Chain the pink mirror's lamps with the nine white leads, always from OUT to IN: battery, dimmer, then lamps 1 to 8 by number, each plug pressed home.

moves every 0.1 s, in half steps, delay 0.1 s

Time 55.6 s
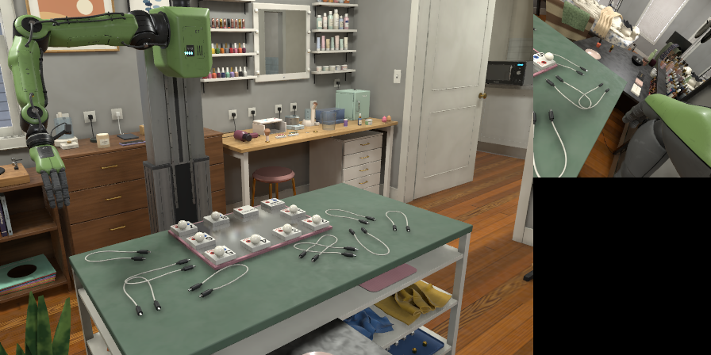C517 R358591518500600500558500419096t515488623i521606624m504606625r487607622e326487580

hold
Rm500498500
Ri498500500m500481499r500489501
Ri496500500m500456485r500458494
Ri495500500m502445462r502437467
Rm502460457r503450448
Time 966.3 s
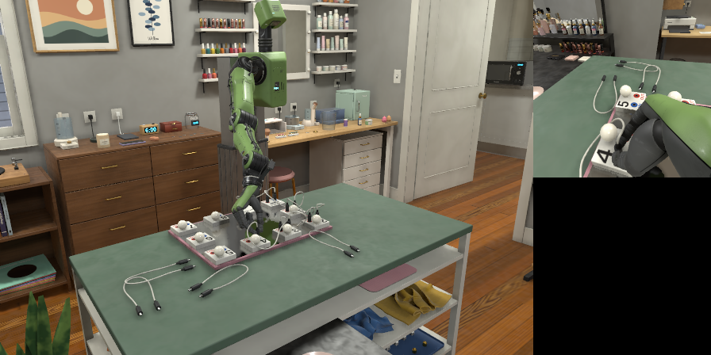C517 R488629542540583461419512442000t515537623i517558625m506543571r490540563e475567646

Ri502483493m500500497r500501497
hold
R500500500m500500497r500501497
R500502500
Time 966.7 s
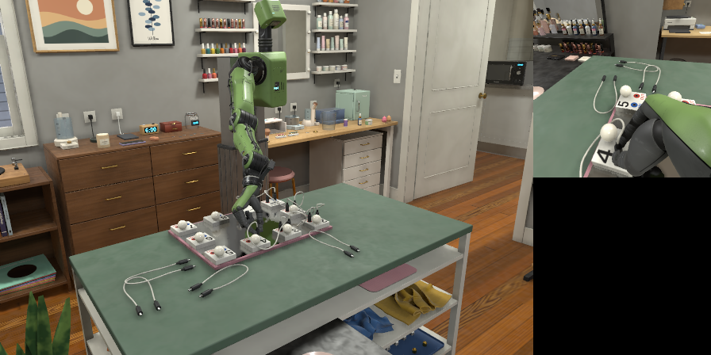C517 R488629542540583461420511442000t515537623i516558625m507543567r490541559e475567646

R501504502500498500500m500500497r500501498
hold
R500506500
R500506500m500501499r500501499
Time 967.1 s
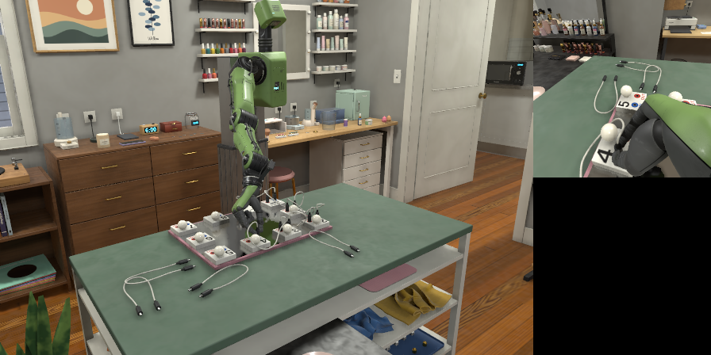C517 R488629542540583461420511441000t515537623i516558625m507544564r490542556e476566646

hold
hold
R500508503t502518493i503482493m500501499
R501510504t502519492i503481492
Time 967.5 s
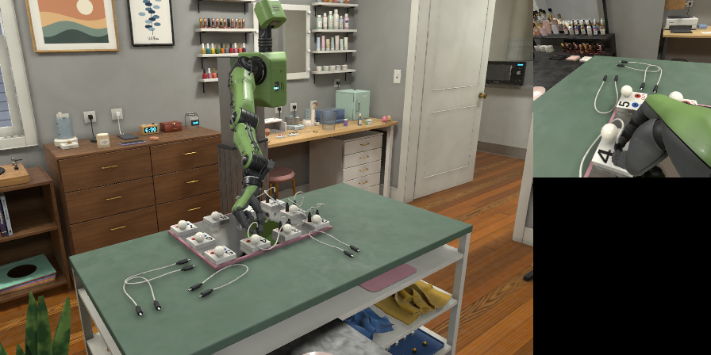C517 R488629542541583461420511441000t515537623i516558624m507544563r490543555e476566646

R501512504
R501512504t502519492
R501512504
hold
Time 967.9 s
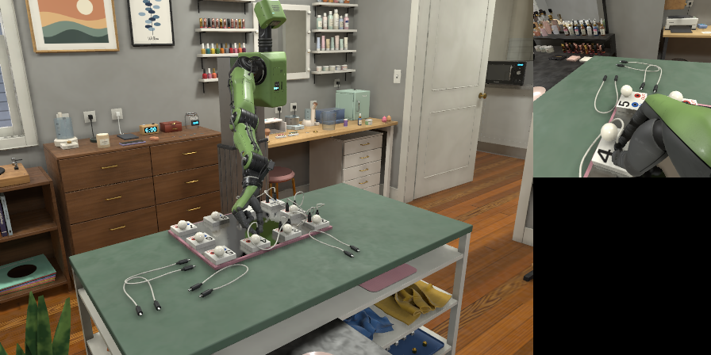C517 R488629542541583461420511441000t516538623i516558624m507545563r490543555e476566646

hold
R501514504t502521491i504478490
R499516506t502522491
R499518506501498502500i504477490
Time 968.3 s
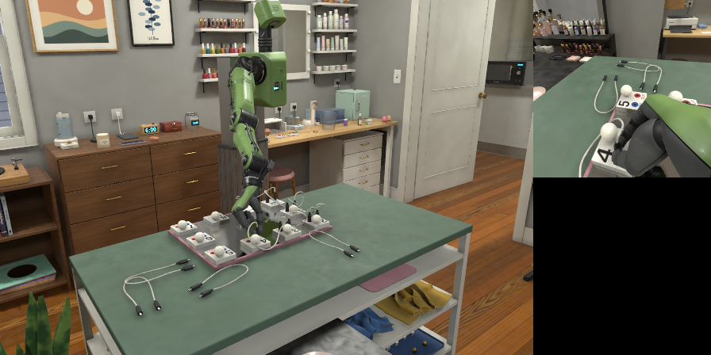C517 R488629542541582461420511441000t516538623i517558625m507545562r490543555e476566646

R501518504
hold
hold
hold
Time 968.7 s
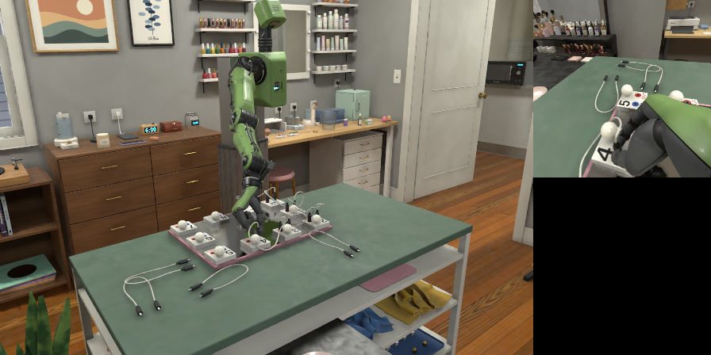C517 R488630542541582461421511440000t516538623i518558625m507545562r490543555e476567646

R499520506t502525489i503475488
R498522507
R498524507
R499524508i505475488
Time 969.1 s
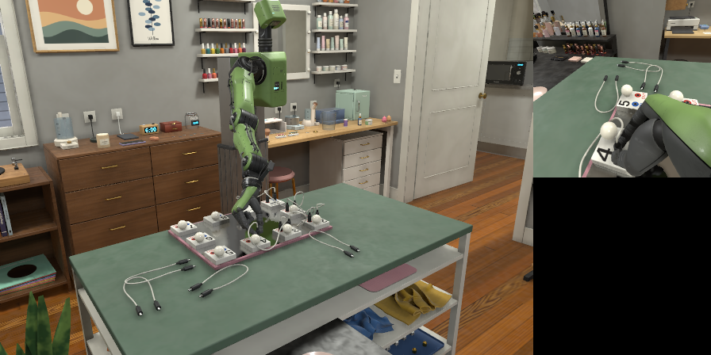C517 R488630542541582460421511440000t517538623i516558624m507545562r490543555e476567646

R501524507
hold
hold
hold
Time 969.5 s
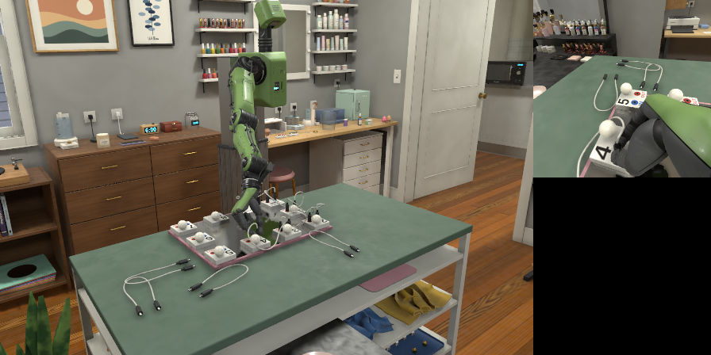C517 R488631543541582461421511440000t517537623i516557624m507545562r490543555e476567646

R501510502
R500504497t501520492i504481492
R500504497503500500500t500507498i501493498
Rt500499500i498501500
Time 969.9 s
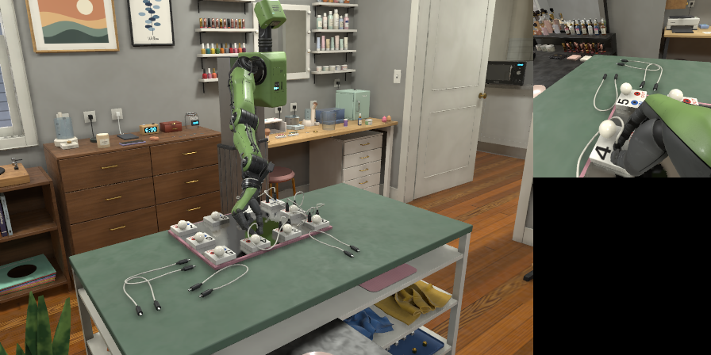C517 R488631543541583461421511440000t517537624i522557625m507545562r490543555e476567646

Rt500498500i495502500
Rt501497500i498503500
Rt501497500i499504500
hold
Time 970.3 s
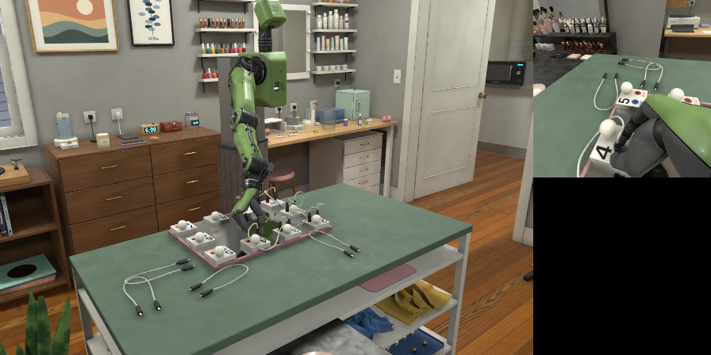C517 R488632542541583462421511440005t517533624i516560625m507545562r490543555e477566645

Rt500497500i500501500m500500501r500499501
R500496500t498497500i499501500m500499505r500498505
R497488503500502503500t498497500i499502500m500498507r500497506
R491474508499504506500m500497506r500498506
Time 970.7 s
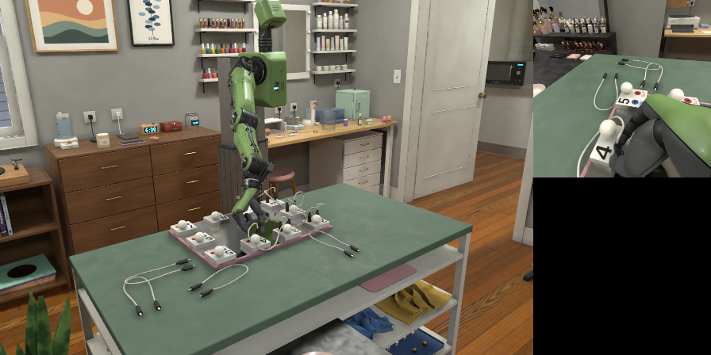C517 R488631542541583462421511440009t516530624i516563625m507544565r490542559e477566645

R483460517498506510500m500498504r500499505
R477450522495504512500i500501500m500499503r500500504
R479456509490492513500t500499501
R484464490484480516500m500501502
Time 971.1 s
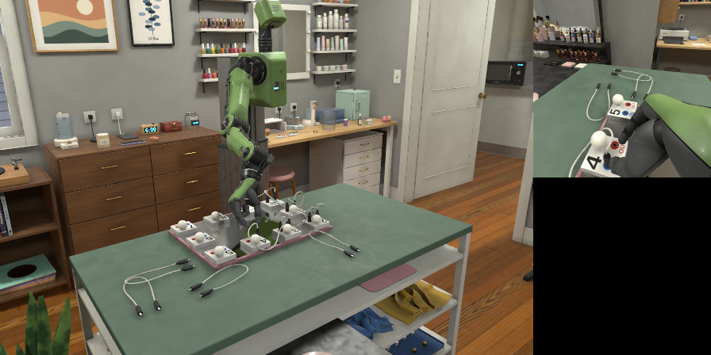C517 R484623546533585458418504442010t515529624i515566625m507542571r490540565e467573650

R488470479483472517500r500500501
R489468478481470518500m499501502
R488466479480470519500
R483462480480472519500
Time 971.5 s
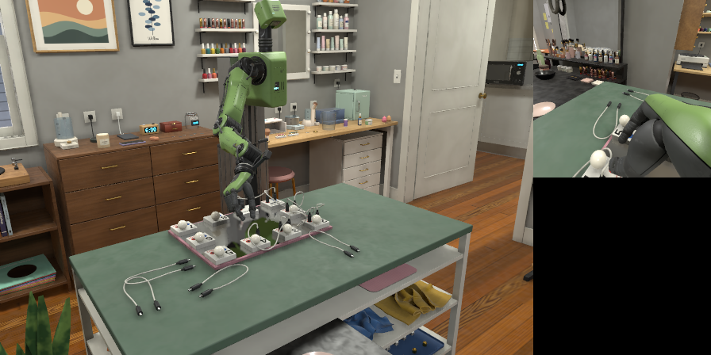C517 R481616541531583454432486428012t515528625i515566625m506543573r490540566e460573652

R483462483480472519500m500501501
R483462483481472521500
R483464486482474522500
R481464487482474522500
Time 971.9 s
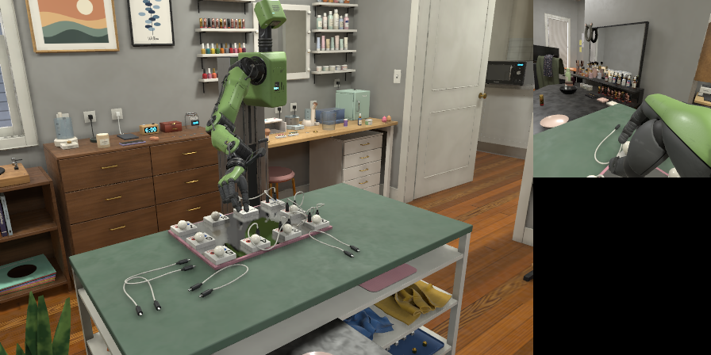C517 R478608538528581449450467420012t515528625i515566625m506543574r490540566e453572652

R481464490481474524500
R482468491481474524500
R482470494482476525500
R481474495483476527500
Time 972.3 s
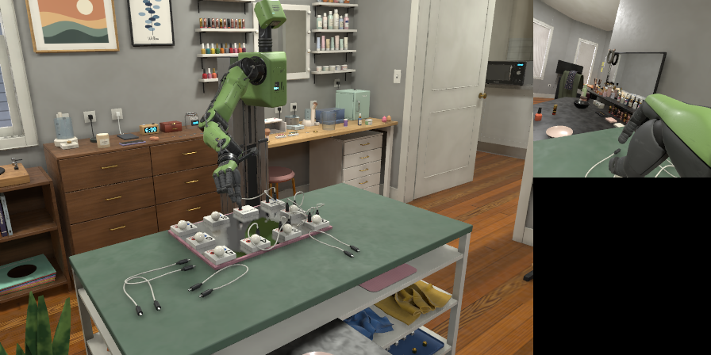C517 R474601535524579443473449418012t515528625i515566625m506543574r490540566e447569652

R477476498483478527500
R474486500486478527500
R474490503486478527500
R473492505487478529500
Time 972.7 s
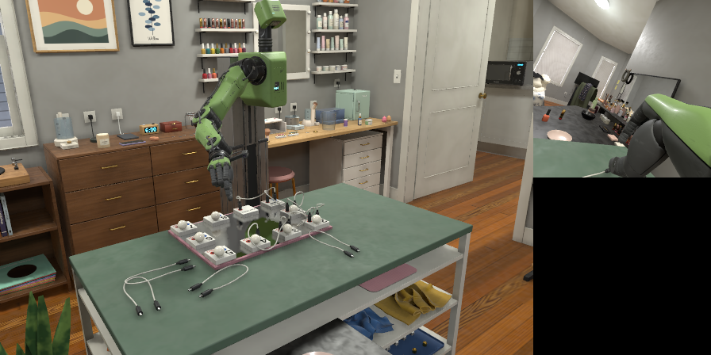C517 R469597535518576438497438422012t515528625i515566625m506543574r490540566e440566653

R472494507487478531500
R470498507487480531500
R468500508489480530500
R466500510489480530500
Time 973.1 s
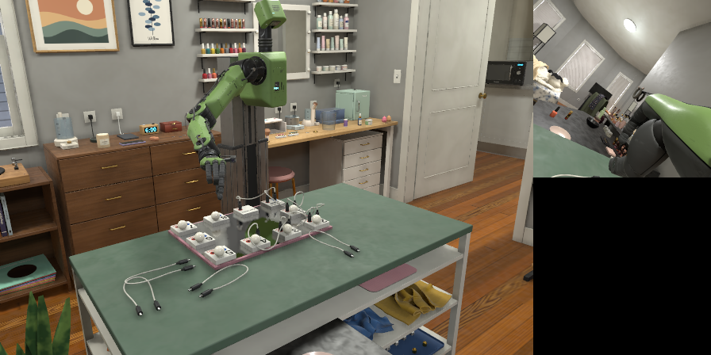C517 R462596536511574434522433429012t515528625i515566625m506543574r490540566e435563654

R465500511488480533500
R464500509488480533500
R462500511488482533500
R462500511490482532500
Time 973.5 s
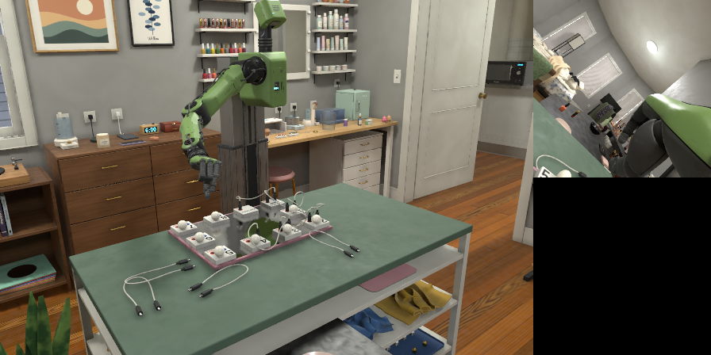C517 R455596538504570429547436440012t515528625i515566625m506543574r490540566e430560655

R461500512490482532500
R462498513490480532500
R459498513488482533500
R459498513490482535500
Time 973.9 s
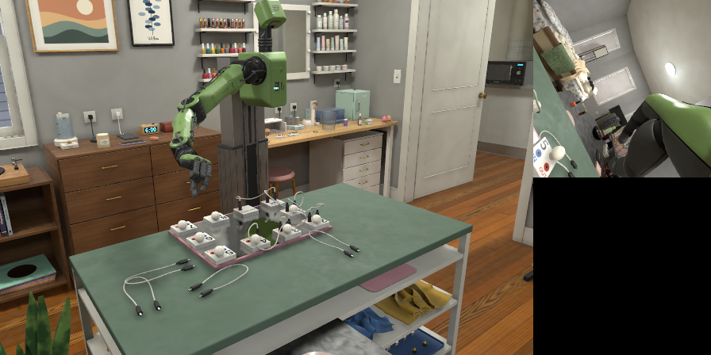C517 R447596540499565424568445452012t515528625i515566625m506543574r490540566e426556656

R457500514491482533500
R459498516491482533500
R456498516490482532500
R456498516488482533500
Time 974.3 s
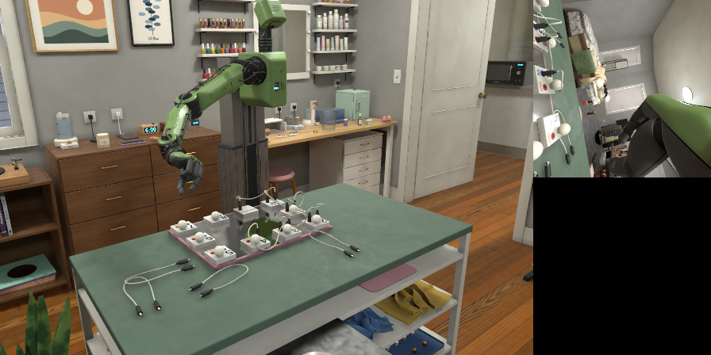C517 R438596543494558419585461465012t515528625i515566625m506543574r490540566e423552656

R454500517490482535500
R454502520491482533500
R454500520491482533500
R454500520491482533500
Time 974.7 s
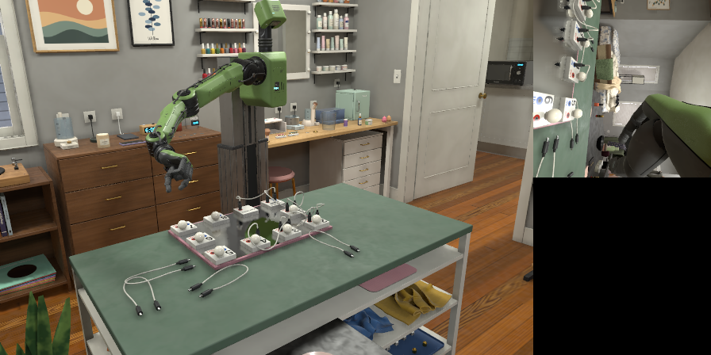C517 R428595546492550414596480479012t515528625i515566625m506543574r490540566e421548657

R459498516491484530500
R466498512494488524500
R481498508496492514500
hold
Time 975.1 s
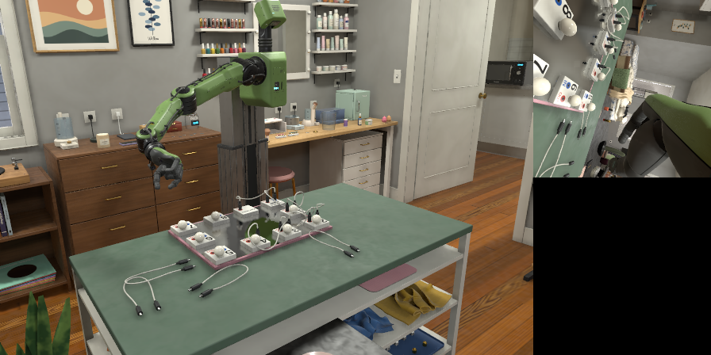C517 R420595549491544411599499490012t515528625i515566625m506543574r490540566e419546657

R500500500501500502500
hold
hold
hold
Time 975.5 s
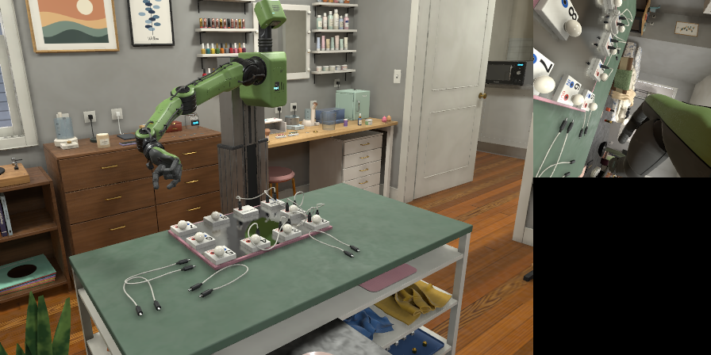C517 R420595549491544411600500490012t515528625i515566625m506543574r490540566e419545657

R500510500e500512500
R500524500e500526500
R500536500e500538500
R500532500e500534500
R500520500e500522500
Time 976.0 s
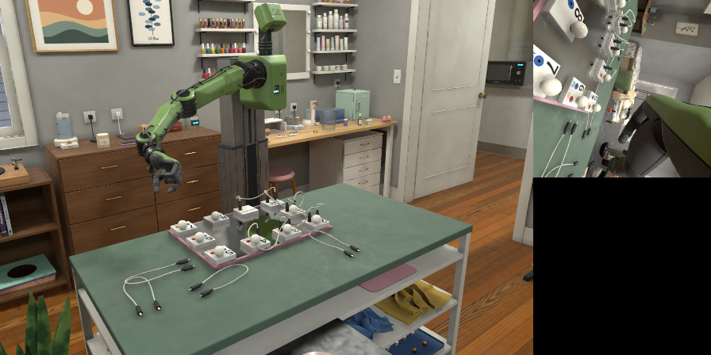C517 R420599549491544411600500491012t515528625i515566625m506543574r490540566e419550657

hold
R501500502
hold
hold
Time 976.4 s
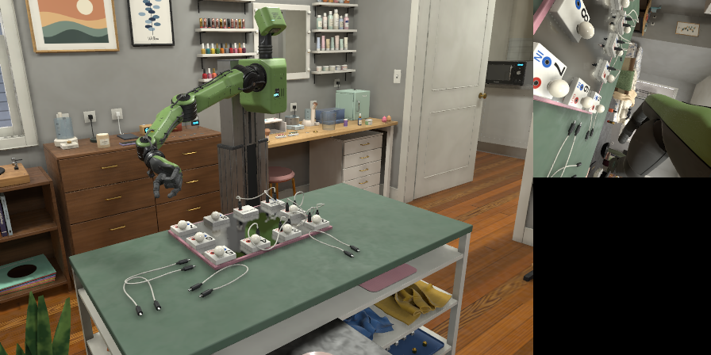C517 R420602549491544411600500491012t515528625i515566625m506543574r490540566e419552657

hold
B500500502
B500500505
B500500511
B500500518
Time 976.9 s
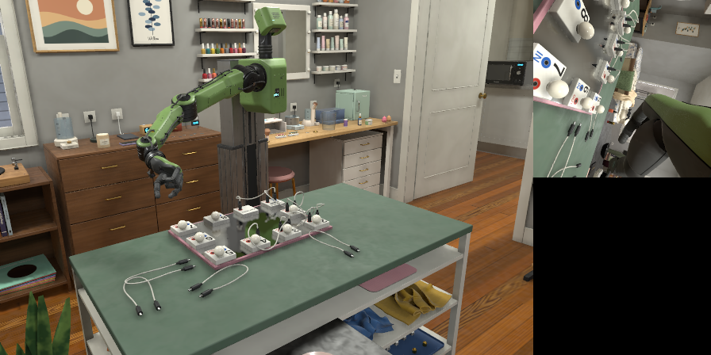C517 R421602549492544411600500491012t515528625i515566625m506543574r490540566e420552657

B500500525
R503500500 B500500530
R503498500 B500500535
R503498500 B500500540
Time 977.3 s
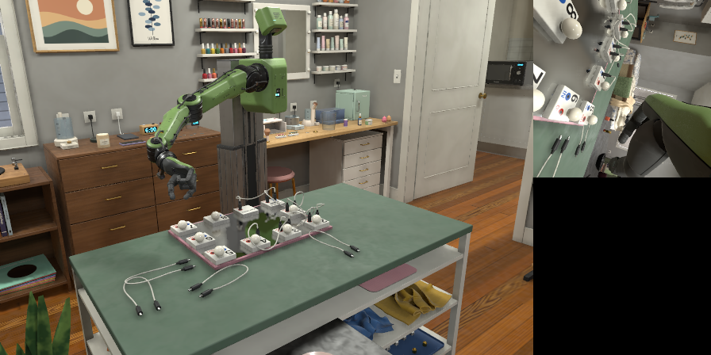C517 R435602545498544410600500498012t515528625i515566625m506543574r490540566e426552653

R503498500 B500500546
B500500551
R503500500 B500500556
B500500560
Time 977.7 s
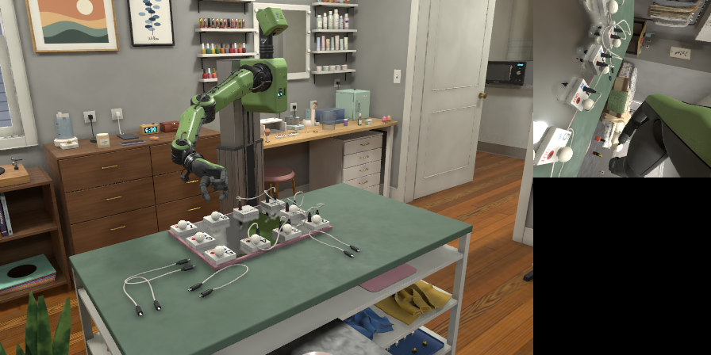C517 R463602540509544411599500510012t515528625i515566625m506543574r490540566e441552646

B500500565
R501498502 B500500569
B500500573
B500500576
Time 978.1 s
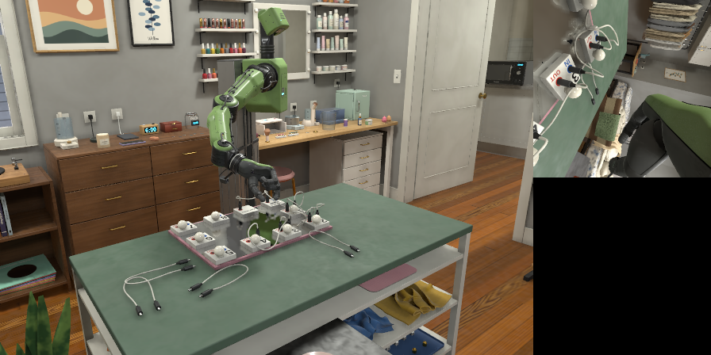C517 R504602539525544414596500528012t515528625i515566625m506543574r490540566e463552639

R501500502 B500500579
B500500582
B500500585
R501498502 B500500587
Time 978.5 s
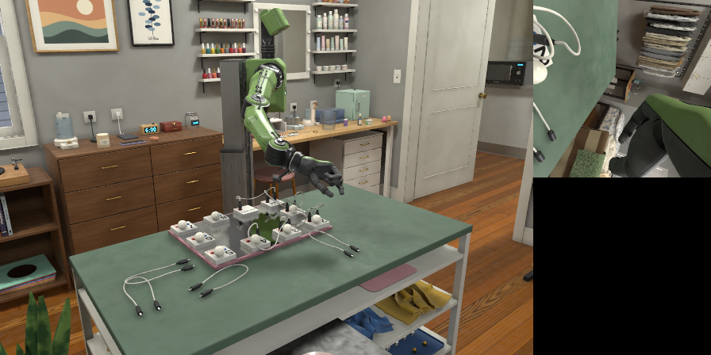C517 R553602548544544422587500549012t515528625i515566625m506543574r490540566e491552637

B500500588
B500500590
B500500591
R500498503 B500500592
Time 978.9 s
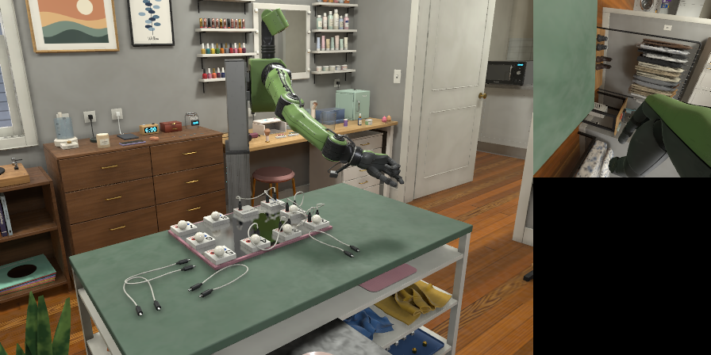C517 R605602571562544435573500569012t515528625i515566625m506543574r490540566e522552641

B500500592
B500500591
B500500592
B500500590
